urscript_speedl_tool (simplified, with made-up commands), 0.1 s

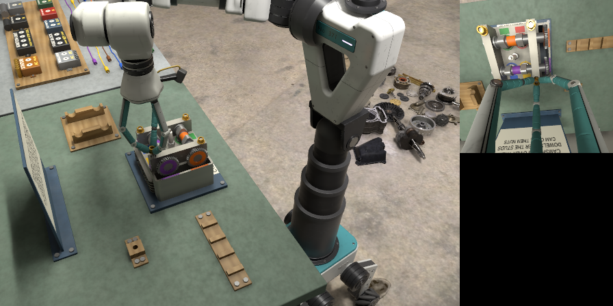R -173 632 709, 0 100 0, -17 0 -98, 9, tips 0 -11 199, 10 6 199, -9 5 199. Camera 777, 0 68 74, 100 0 0

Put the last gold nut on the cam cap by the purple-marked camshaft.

speedl(in_tool([0.007, -0.005, 0.026, 0.00, 0.00, 0.00]), a=5)
rq_move(255)
set_thumb([0.000, 0.000, 0.000])
set_index([0.000, 0.000, 0.000])
set_middle([0.000, 0.000, 0.000])
